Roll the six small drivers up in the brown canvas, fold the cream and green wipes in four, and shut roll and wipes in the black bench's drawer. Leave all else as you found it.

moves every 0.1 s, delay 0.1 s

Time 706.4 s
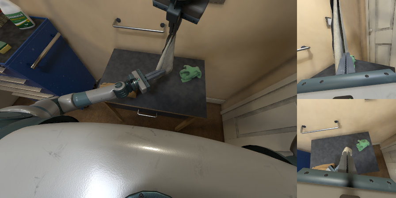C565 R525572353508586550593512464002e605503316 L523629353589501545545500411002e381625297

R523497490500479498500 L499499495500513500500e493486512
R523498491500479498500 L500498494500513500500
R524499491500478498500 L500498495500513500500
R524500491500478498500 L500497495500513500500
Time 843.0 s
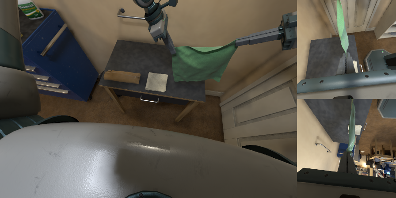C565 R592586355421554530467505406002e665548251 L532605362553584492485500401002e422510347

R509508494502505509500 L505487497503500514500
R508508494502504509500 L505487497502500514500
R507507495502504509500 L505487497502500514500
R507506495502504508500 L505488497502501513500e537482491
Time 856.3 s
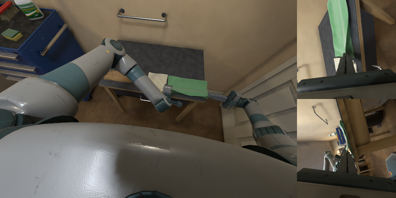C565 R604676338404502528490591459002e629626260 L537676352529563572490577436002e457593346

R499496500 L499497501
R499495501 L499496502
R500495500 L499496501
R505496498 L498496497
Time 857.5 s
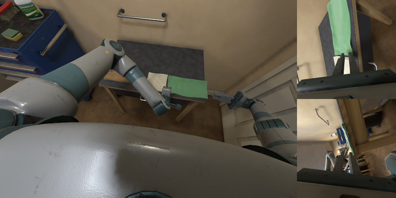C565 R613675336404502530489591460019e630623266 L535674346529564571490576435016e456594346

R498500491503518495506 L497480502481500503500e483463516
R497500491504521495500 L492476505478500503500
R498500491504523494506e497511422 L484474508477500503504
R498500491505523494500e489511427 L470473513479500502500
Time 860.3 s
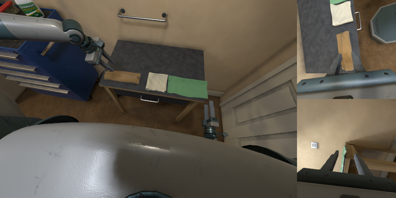C565 R605682326517500599500600500062e552650193 L444639368529594516485521403039e357543316

R501500499
R502501499 L502499499
hold
R502500499 L502498499
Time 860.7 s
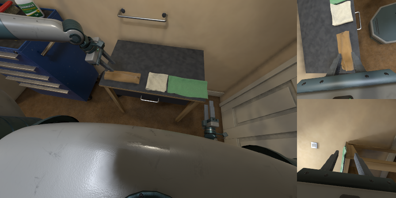C565 R606683326517500599500600500062e552650193 L444639368529594516485521403039e358543316

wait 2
L501499499
hold
R501499504500500500492
R501498511
R501497520500500500491e509506513
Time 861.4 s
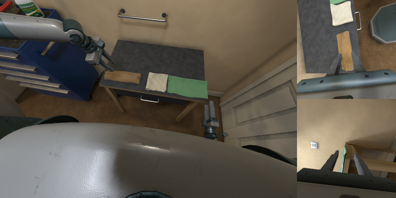C565 R606682326517500599500600500054e552651194 L444639368529594516485521403039e358543316

R502497527e511508518 Le502496502
R503497531e513508521
R503498530e512508522
R504499527e511507521
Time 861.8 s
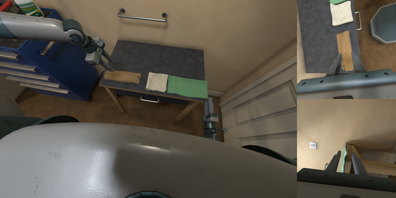C565 R606681336517500599500600500044e556653201 L444639368529594516485521403039e358542317

R505500525e511506521
R505499525e511505521
R505500525e511505521
R505499525e510505522
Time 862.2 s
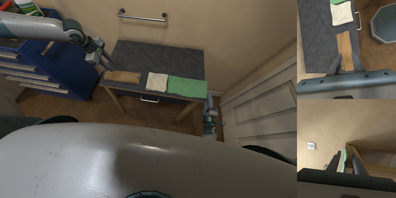C565 R608681345517500599501600500044e559655208 L444639368529594516485521403039e358542317

R505499525e510505522
R504499522e509504520
R504499518e508503516
R503500511e505501511
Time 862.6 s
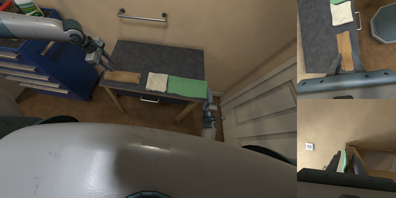C565 R609681353517500599500600500044e562656214 L444639368529594516485521403039e358542316

Re503501507
hold
hold
hold
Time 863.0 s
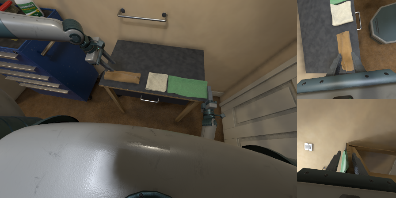C565 R609681355517500599500600500044e562657216 L444639368529594516485521403039e358542316

R500499499500500500495
hold
R501499499500500500491
hold
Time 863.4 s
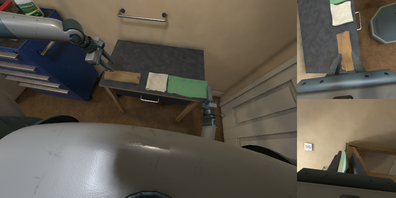C565 R609681355517500599500600500030e562657216 L444639368529594516485521403039e358542316

R501499499501500500491
hold
hold
hold
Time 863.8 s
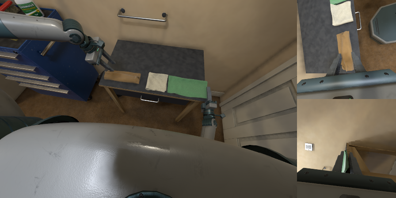C565 R609681355517500599501600500021e562657216 L444639368529594516485521403039e358542316

hold
R501499500500500501492
hold
hold
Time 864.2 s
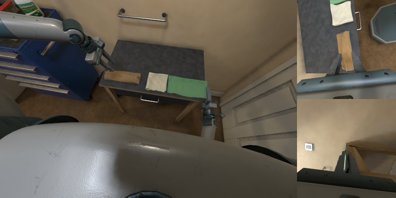C565 R610681355517500599500600500013e562657216 L444639368529594516485521403039e358542316

R500499499500500500500
hold
R500499499500500500494
R501499499
hold
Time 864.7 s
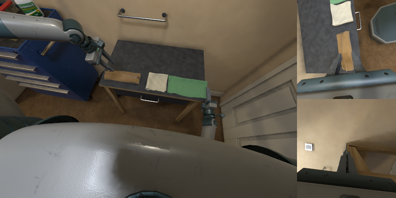C565 R609681355517500599500600500004e562657216 L444639368529594516485521403039e358542316

R501499499
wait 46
R501499499500500500495
hold
hold
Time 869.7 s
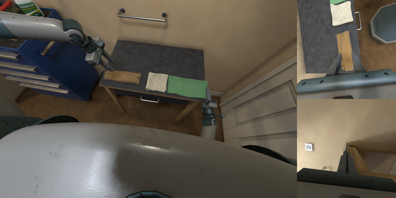C565 R610681355517500599500600500003e562657216 L444639368529594516485521403039e358542316

hold
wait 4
R500493499500500497500
R500486499499500495500
R500479499498500491500
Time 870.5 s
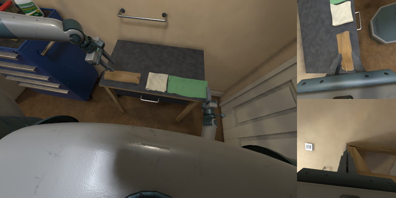C565 R609680355517500599502600500003e562656215 L444639368529594516485521403039e358542316

R499477499498500488500
R497480500498500486500
R495485500498500486500
R493488500498500486500e502499496
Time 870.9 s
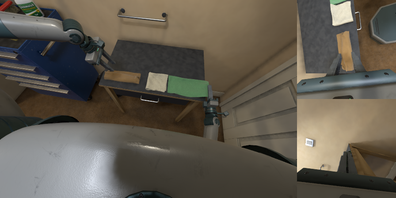C565 R608672355517500599517598497003e566656212 L444639368529594516485521403039e358542317

R493490500498500486500e502499497
R493490500498500486500
R493490501498500486500
R493490501498500486500
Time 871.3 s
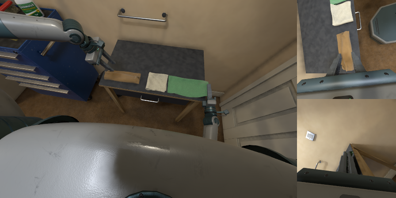C565 R606670356517500599531595495003e566655210 L444639368529594516485521403039e358542316

R493491500498500486500
R493491500498500486500
R493491500498500486500
R493491500498500486500
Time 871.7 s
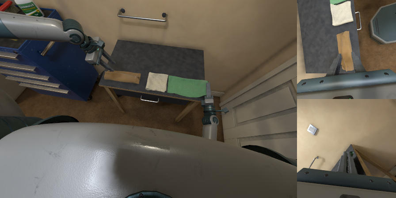C565 R604667356517500599547588492003e566655210 L444639368529594516485521403039e358542316

R493490500498500486500
R493490500498500486500
R492491500497500486500
R492490500497500486500
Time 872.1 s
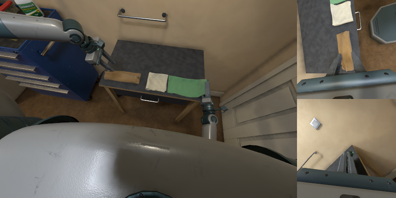C565 R601663357517500599562578489003e569655208 L444639368529594516485521403039e358542316

R491490501498499486500
R490490501498499486500
R489489501498499486500e530495499
R489489501498500486500e534493499
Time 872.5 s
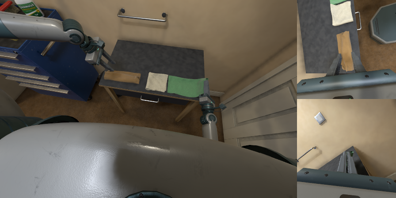C565 R597660357517500599574566488003e579653206 L444639368529594516485521403039e358542316

R488490501498500486500e531494502
R487489501498500486500e528494504
R486489501497500486500e525494505
R485489501497500486500e522495506
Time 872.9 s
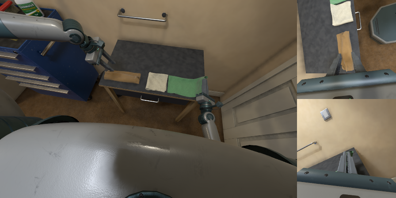C565 R593657358517500599584552486003e588651207 L444639368529594516485521403039e358542316

R485489501497500486500
R486489501498500485500
R486489502498499486500
R486490502498499486500
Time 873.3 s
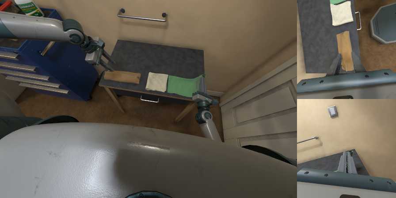C565 R588653359517500599592537484003e594650209 L444639368529594516485521403039e358542316

R486491502498500486500
R486492501498500486500
R486493501497500486500
R486494501497500486500
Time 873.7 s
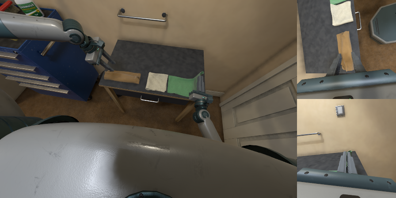C565 R583651359517500599596523484003e596649211 L444639368529594516485521403039e358542316

R486496501497500486500
R487497501498500486500
R487497502498500486500
R487498502498500486500
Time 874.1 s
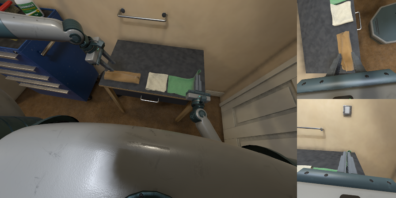C565 R578649360517500599598504483003e598649215 L444639368529594516485521403039e358542316

R487498501498500486500e498502508
R487499501497500485500e497502508
R486500501497500486500
R485501502497500486500
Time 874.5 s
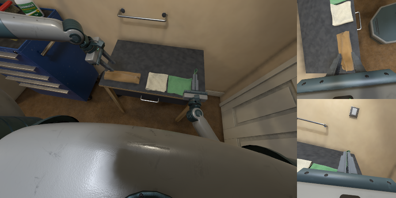C565 R573649361517500599598487483003e598650217 L444639368529594516485521403039e358542316

R484502502497499486500
R484504502497499486500
R483505502496499486500
R483505501496500486500
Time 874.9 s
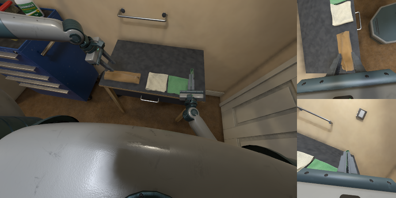C565 R568651362516501599595473484003e597650219 L444639368529594516485521403039e358542316

R482506501496500486500
R482507502496500487500
R481509502496499487500
R481510503496499486500
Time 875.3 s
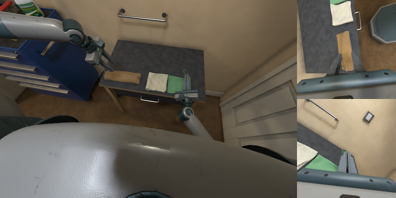C565 R561653363517503599588455486003e594652223 L444639368529594516485521403039e358542316

R479512502496499486500
R479513502496499486500
R478515502496499487500
R478515503496499487500
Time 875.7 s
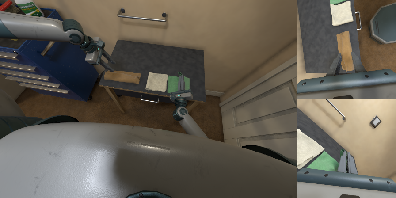C565 R555657364516504599581442489003e592653226 L444639368529594516485521403039e358542316

R478516503496499486500
R479516503495499486500
R480516502495499486500
R481516502495499487500
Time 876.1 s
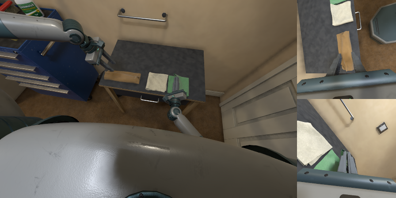C565 R547663365516507598571430493003e587654229 L444639368529594516485521403039e358542316

R481517502495499487500
R483517502495499487500
R485516501495499487500
R489513501495499489500
